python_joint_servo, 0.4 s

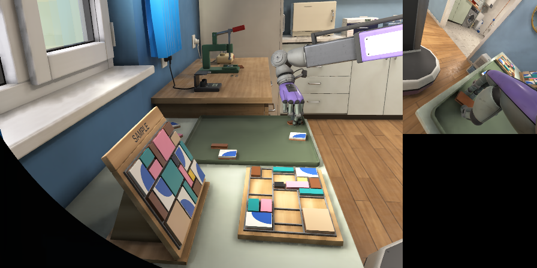R joints 28 78 149 27 -103 -132, 552 -187 800, 0 0 -100, -24 97 0, 21, tips 15 29 122, 23 65 123, 6 65 123, -8 31 78, -18 32 70. Torso joints 630. Base. Camera 777 1093 1205, 9 -94 -33, -100 -8 -4
arm.servo_j([0.492, 1.365, 0.149, 0.475, -1.802, -2.299])
arm.gripper.move(0.021)
arm.move_thumb(0.015, 0.029, 0.122)
arm.move_index(0.023, 0.065, 0.123)
arm.move_middle(0.006, 0.065, 0.123)
arm.move_ring(-0.008, 0.031, 0.078)
arm.move_little(-0.018, 0.032, 0.070)
torso.move(0.630)
base.move(0.000, 0.000, 0.000)

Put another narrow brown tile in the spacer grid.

arm.servo_j([0.493, 1.370, 0.148, 0.477, -1.808, -2.296])
arm.gripper.move(0.004)
arm.move_thumb(0.016, 0.041, 0.118)
arm.move_index(0.023, 0.060, 0.122)
arm.move_middle(0.006, 0.058, 0.121)
arm.move_ring(-0.008, 0.030, 0.074)
arm.move_little(-0.016, 0.031, 0.066)
